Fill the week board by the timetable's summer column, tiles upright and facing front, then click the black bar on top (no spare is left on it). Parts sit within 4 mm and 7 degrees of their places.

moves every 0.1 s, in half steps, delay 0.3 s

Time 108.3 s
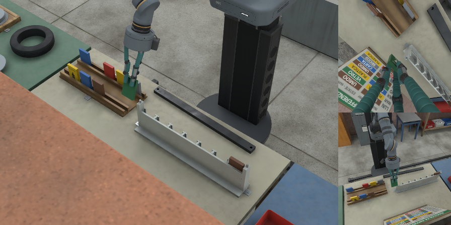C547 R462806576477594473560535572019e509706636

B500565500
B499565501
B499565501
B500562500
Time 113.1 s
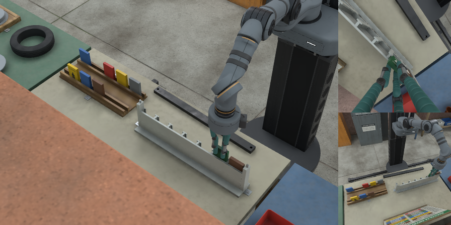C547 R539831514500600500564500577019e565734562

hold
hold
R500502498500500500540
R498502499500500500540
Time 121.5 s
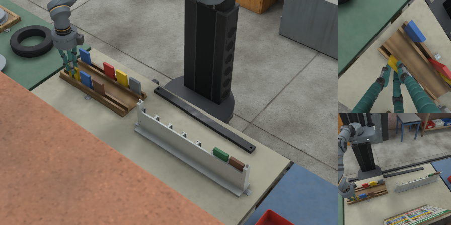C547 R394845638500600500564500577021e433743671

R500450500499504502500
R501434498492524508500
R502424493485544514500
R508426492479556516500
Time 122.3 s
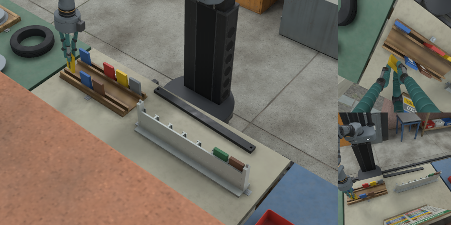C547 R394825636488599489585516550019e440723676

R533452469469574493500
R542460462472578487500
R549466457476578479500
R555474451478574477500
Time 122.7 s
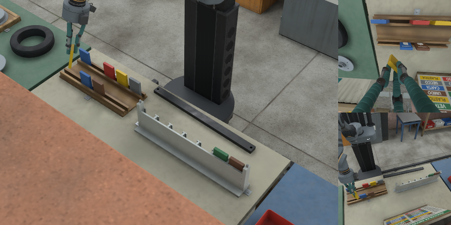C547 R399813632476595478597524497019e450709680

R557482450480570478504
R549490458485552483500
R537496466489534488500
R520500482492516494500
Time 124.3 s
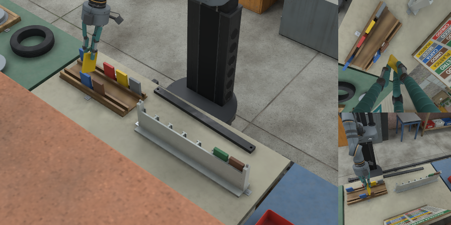C547 R422805612478594473567495426019e470704669

B500557500
B500561500
B499566501
B499568501
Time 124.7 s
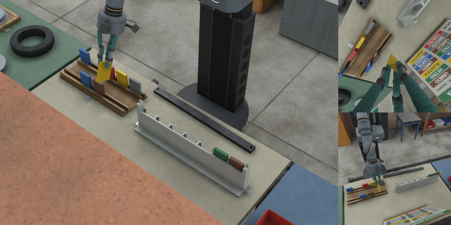C547 R438805599478594474567495426019e485703657

B500570501
B500569500
B500568500
B500566500
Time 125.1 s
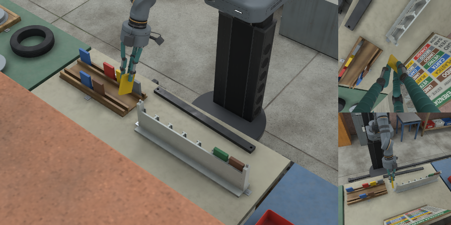C547 R461805580478594473567495426019e507704639

B500564501
B500558501
B500553501
B500547500
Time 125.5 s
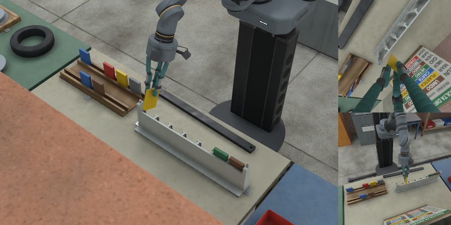C547 R484805561478594473567495426019e530704619

B500540500
B500532500
B500525500
B500515500
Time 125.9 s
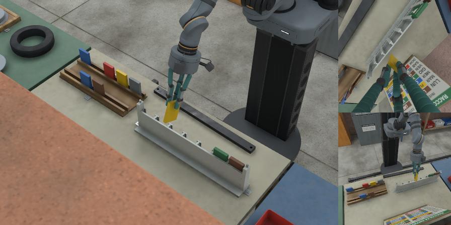C547 R501805546477594474567495426019e548704604

B500506500
hold
hold
hold
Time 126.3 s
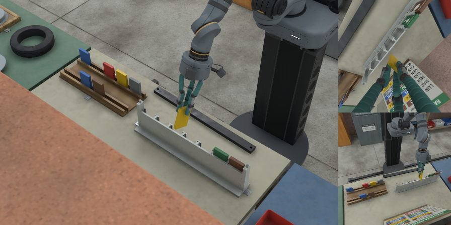C547 R509805540477594474567495426019e557704597

hold
hold
hold
hold
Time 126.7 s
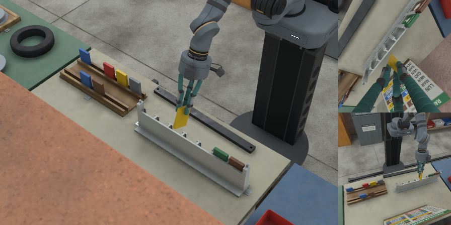C547 R508805540478594473567495426019e557704597

R512498491497512495500
R524498481495528489500
R533500475496544483500
R536502472498556478500
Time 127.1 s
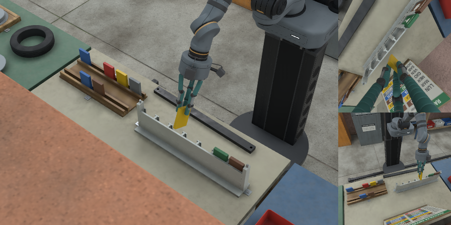C547 R508805540478594473566494425019e557704597

R538504472499566473500
R536506472501572473500
R537510474504576474500
R535516475509576477500
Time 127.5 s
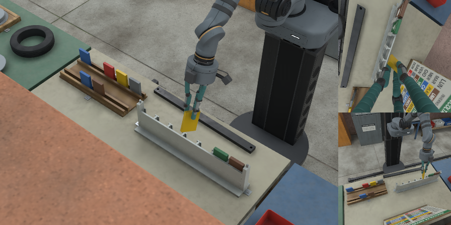C547 R516805535483596478535485407019e560705592

R533526477510578481500
R530534480512576482500
R521540486511564487500
R512542491508548492500
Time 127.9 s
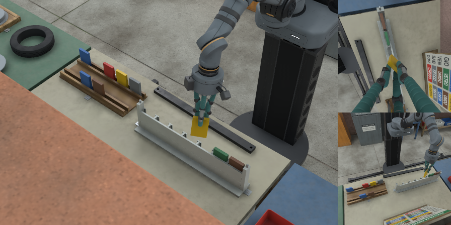C547 R523808529493599490477488403019e561712582

R505536497503528497500
R502524500
R500510500
hold
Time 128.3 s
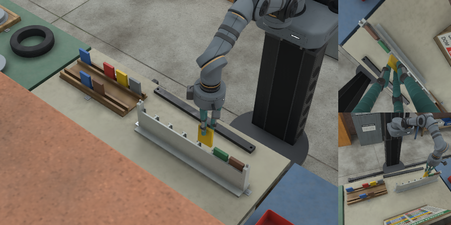C547 R528817526500600500437499422019e560724574

hold
R498504500500500498500
R500510500
R500514500500500498500
R500516500
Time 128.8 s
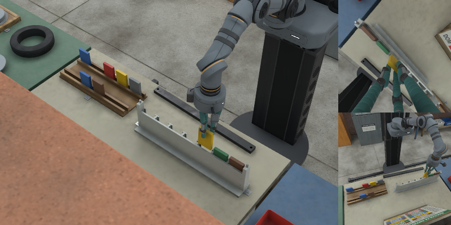C547 R528819526499600499436499423019e560725573

R500520500
R500524502
R500532500
R500536500
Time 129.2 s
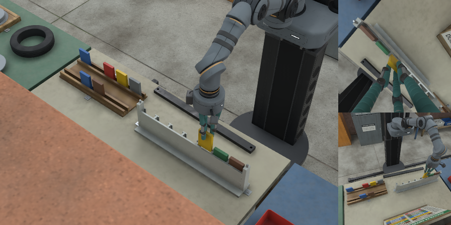C547 R528822526501600499436500423019e559727572

R500536500
R500534500
R500526500
R500516500
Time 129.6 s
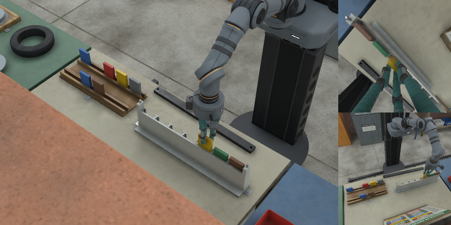C547 R528828527501600499436500423019e558730571

R502508500
hold
hold
R502504500500500498540
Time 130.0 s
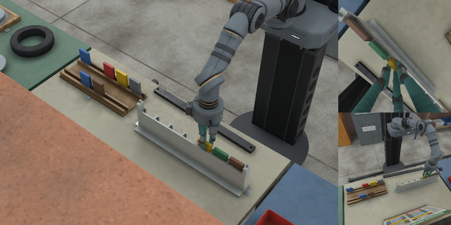C547 R528834527500600499436500423019e557733570

R502502501500500498540
R502502501500500500540
R500496502500500500540
R500482502500500500537
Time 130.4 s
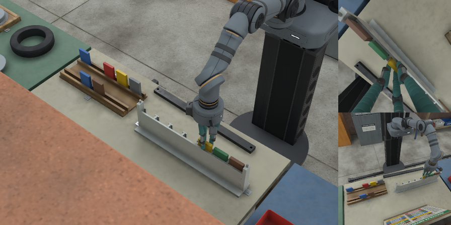C547 R528834527500600499436499423020e557733570

R499468502
R493454506497500503500
R485444512493500504500
R466454527486500510500
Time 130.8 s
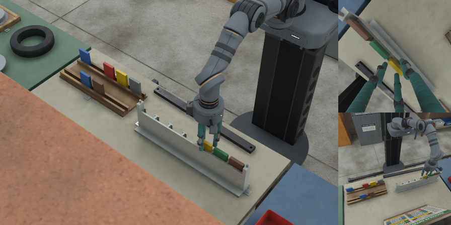C547 R528833527501600499436499423048e558732570

R449470544481500515500
R443482550478500518500
R442488548478500520500
R442492548482500519500
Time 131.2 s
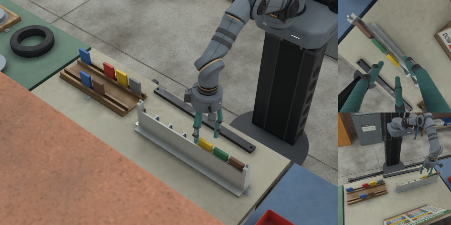C547 R524823530496600492436492423068e559722577

R441494550486502518500
R451498543493502512500
R466500529
R481500515500500502500
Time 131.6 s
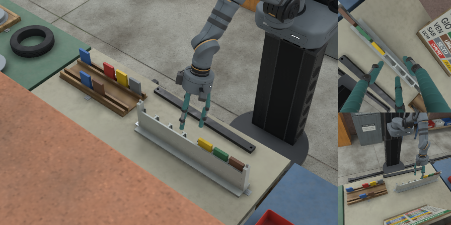C547 R511820540482596477439471426068e557712588

hold
hold
hold
B500497500
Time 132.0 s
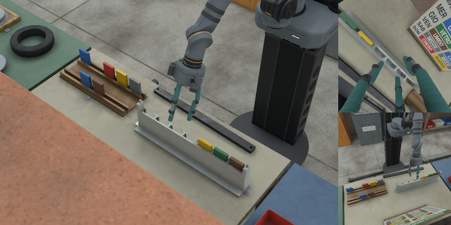C547 R503819547477594473440465428068e554710593

B500489500
B500478500
B500467500
B500457500
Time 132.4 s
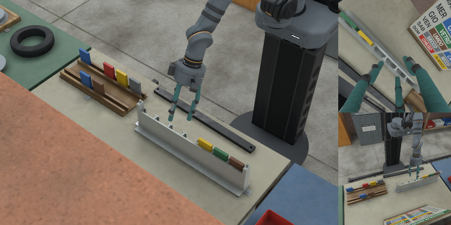C547 R503819548476594474440465428068e554710594

B500449500
B500442500
B500437500
B500435500
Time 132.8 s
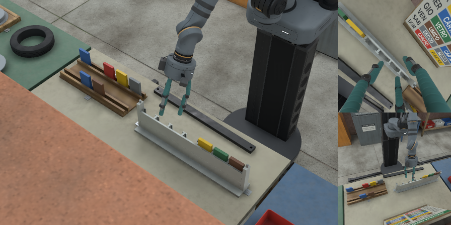C547 R493819556476594474440465428068e544710602

B500434500
B500436500
B500439500
B500445500
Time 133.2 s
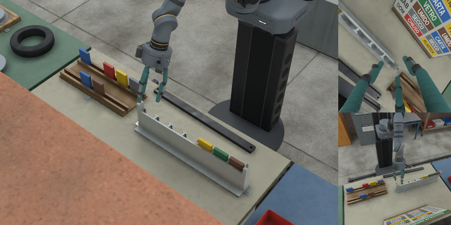C547 R472819573476594474440465428068e523710619

B500453500
B500462500
B500471500
B500483500
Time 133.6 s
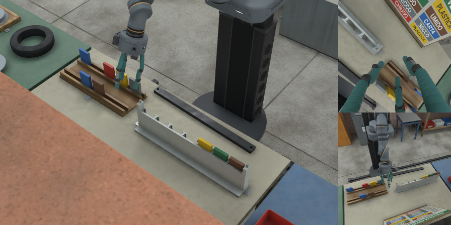C547 R451819590477594474440465428068e502710636

hold
hold
hold
hold
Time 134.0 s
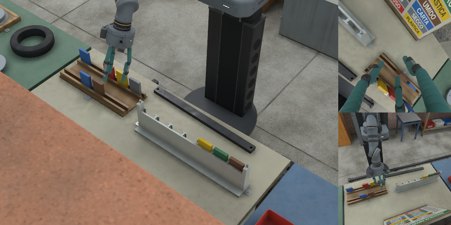C547 R441819599477594473440465428068e492710645

R497500503
hold
hold
R498500500
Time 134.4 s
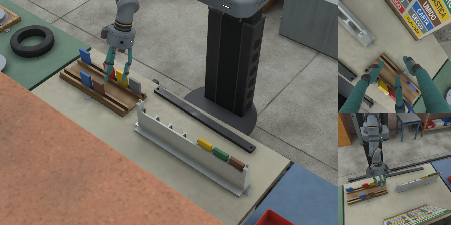C547 R442819598476594474440465428068e493710644

R488500511500500502500
R477502522502500501500
R464506536507502496500
R452510547514502490500
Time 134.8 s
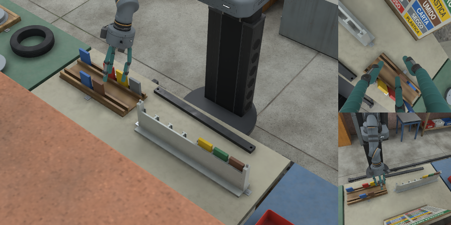C547 R442819599477594474440465428068e492710645

R448520548519500485500
R451530550520500480500
R458544544521500478500
R464554538519500479500
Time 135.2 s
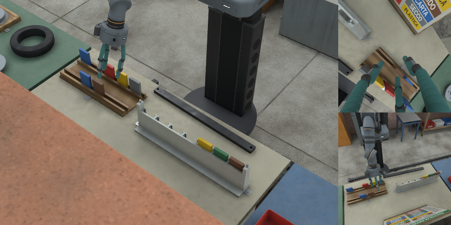C547 R434821606479595479439470427068e487712647

R479556524514500482500
R491552513510500489500
R499538502505500495500
R500522498
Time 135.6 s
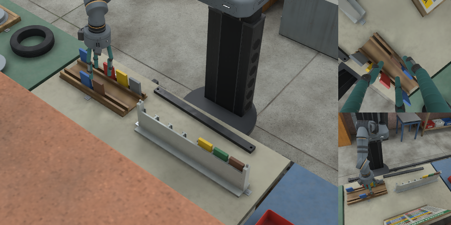C547 R425829615494600495436492423068e472726647

R500510498
R500502500
hold
hold
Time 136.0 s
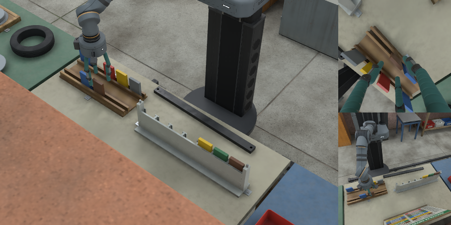C547 R424838617501600499436500423068e466736646

R497512497500500500460
R497524495500500500460
R499530496500500500460
R500526498499500502460
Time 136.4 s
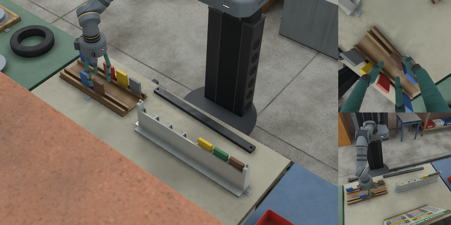C547 R424838617500600499436499423068e466736646

R500516500499500502460
R500506500500500500466
hold
hold
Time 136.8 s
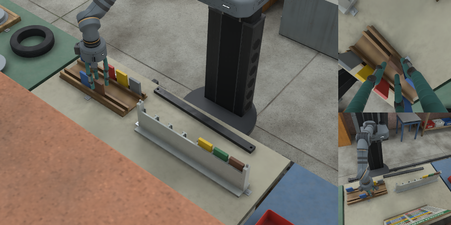C547 R423844616500600499436499423046e466740645

R500494500
R500486500
R500468500
R500452500499500502500
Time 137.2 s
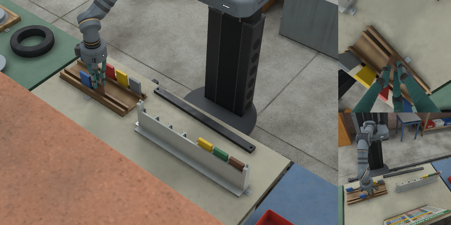C547 R423845616500600499436499423020e465740645

R501436498494500508500
R503426495487500516500
R508424490483500521500
R514428484481500523500
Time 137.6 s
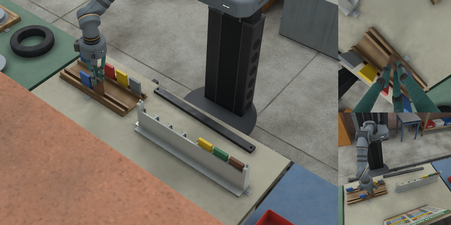C547 R423838616499600498436498423019e467735645

R522432474481500523500
R532436465483500521500
R546442455486500512500
R559452448490500502500
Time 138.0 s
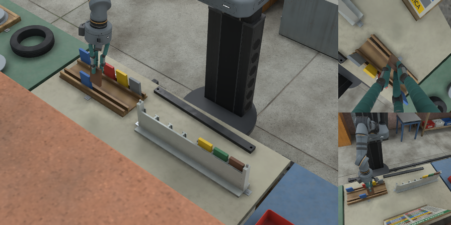C547 R425822614484598486438479425019e478717650

R562470443495498497500
R560482443497498497500
R548490455497498497500
R535496468
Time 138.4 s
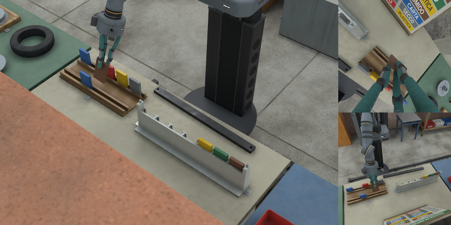C547 R434810605474593475440465428019e492706650

R519500485
R507500494500500498500
R500500500
R498500500498500500504
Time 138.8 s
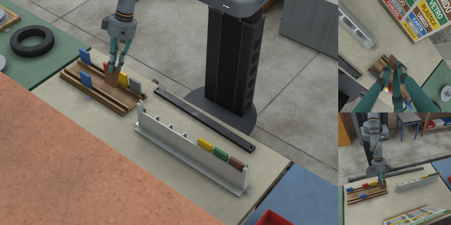C547 R445807595477594473440465428019e499705646

hold
hold
B500501500
B500507500
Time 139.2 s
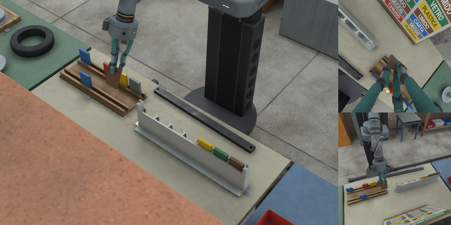C547 R446807594477593473440464428019e500705646

B500518500
B500531500
B500543499
B500552499
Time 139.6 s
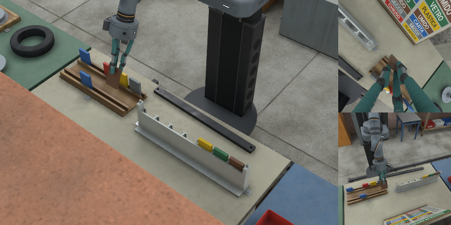C547 R446807594477593472440464428019e500705645

B500559499
B500563499
B500563499
B499561500
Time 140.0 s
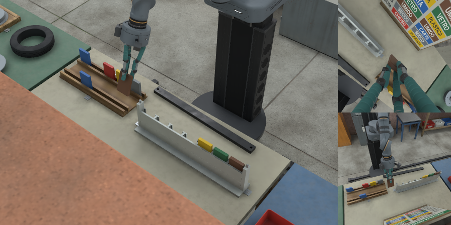C547 R459807583477593472440464428019e513705635

B499558500
B500550499
B500540499
B500529500
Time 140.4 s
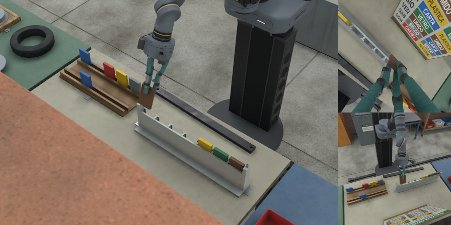C547 R480807566477593473440464428019e535705617

B500517500
hold
hold
hold
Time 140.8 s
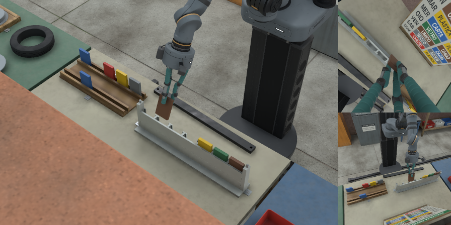C547 R495807554476593473440464428019e548705605

hold
hold
hold
hold
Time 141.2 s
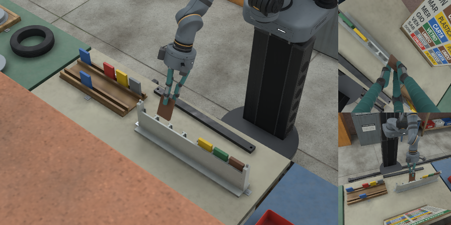C547 R495807554477593473440464429019e549705605

hold
R510498491500500498500
R524496479503500495500
R537494468508500492500
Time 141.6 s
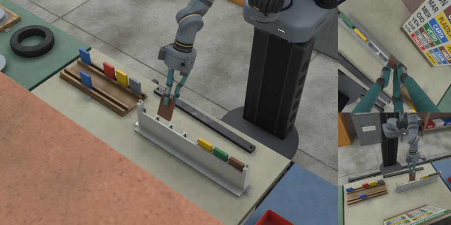C547 R495807553477593473440464429019e549705605

R543498460513500486500
R547502457516500483500
R549510457520498482500
R547522459520498482500
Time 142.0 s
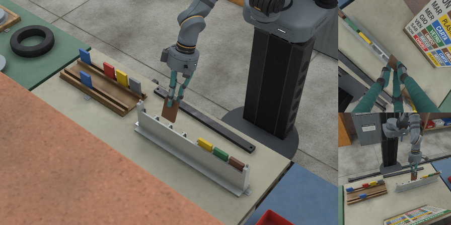C547 R500806549480595475439468428019e551705602

R542536464520500482500
R527544477515500488500
R514546488510500491500
R505534497
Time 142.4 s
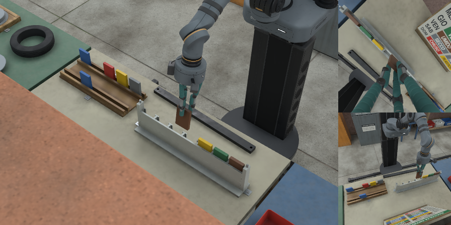C547 R511809540493599490436488424019e550714591

R502520500
R500508500
hold
hold
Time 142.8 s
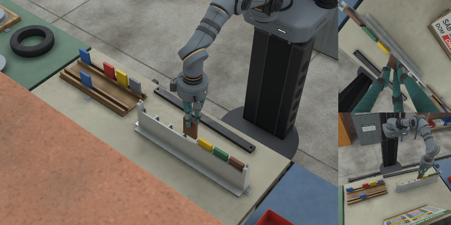C547 R515818537500600499436499423019e547725583

hold
R500504500
R500508500
R502512501
